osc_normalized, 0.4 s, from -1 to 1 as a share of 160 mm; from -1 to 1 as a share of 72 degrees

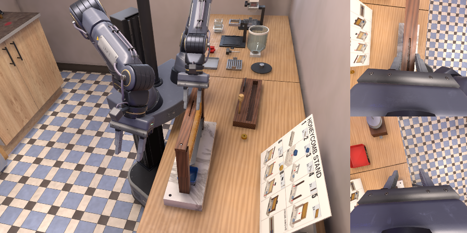R 403 -477 383, 9 -41 -91, -92 -39 9, 58. L 355 -148 322, 24 -41 -88, -86 -51 0, 35. Base. Camera 890 -740 981, -55 51 -66, 72 69 -6

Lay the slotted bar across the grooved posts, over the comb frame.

[0.000, 0.000, 0.000, 0.000, 0.000, 0.000, -0.05, -0.003, 0.001, -0.075, 0.000, 0.000, 0.000, 0.54, 0.000, 0.000, 0.000]
